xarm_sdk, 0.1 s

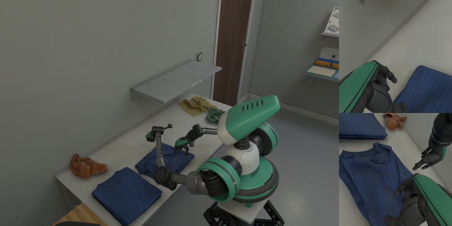R 462 -31 106, 0 -5 -100, 88 47 -2, 30, tips 15 16 124, 15 78 125, 6 44 74, -10 40 66, -21 39 60. L 666 6 105, 0 -9 -100, -96 27 -3, 30, tips 15 -16 125, 15 -77 126, 6 -44 74, -10 -40 66, -22 -39 59. Base. Camera -317 886 1170, 59 -61 -53, -73 -68 -2
right.set_servo_cartesian([461.7, -30.9, 105.6, -178.9, 2.6, 118.1])
right.set_gripper_position(265)
right.move_thumb(14.9, 15.7, 124.1)
right.move_index(15.1, 77.7, 125.1)
right.move_middle(5.8, 43.7, 74.5)
right.move_ring(-9.9, 39.7, 65.9)
right.move_little(-21.3, 38.7, 59.5)
left.set_servo_cartesian([666.4, 6.1, 104.7, -178.4, -5.2, -106.1])
left.set_gripper_position(261)
left.move_thumb(14.7, -16.0, 124.7)
left.move_index(15.1, -77.3, 125.5)
left.move_middle(6.4, -43.6, 73.9)
left.move_ring(-10.1, -40.3, 66.2)
left.move_little(-21.7, -38.9, 59.4)
base.move(0.0, 0.0, 0.0)

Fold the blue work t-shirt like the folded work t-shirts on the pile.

right.set_servo_cartesian([464.5, -69.0, 95.5, -179.2, 2.1, 114.1])
right.set_gripper_position(270)
right.move_thumb(14.9, 15.5, 124.4)
right.move_index(14.7, 78.3, 125.6)
right.move_middle(5.7, 43.8, 74.7)
right.move_ring(-10.0, 39.8, 65.8)
right.move_little(-21.1, 38.6, 59.5)
left.set_servo_cartesian([670.4, -29.8, 95.2, -179.2, -3.5, -100.5])
left.set_gripper_position(263)
left.move_thumb(14.8, -15.5, 124.4)
left.move_middle(6.4, -43.7, 73.3)
left.move_ring(-10.2, -39.7, 66.0)
left.move_little(-21.0, -39.1, 59.1)
base.move(0.0, -0.1, 0.0)
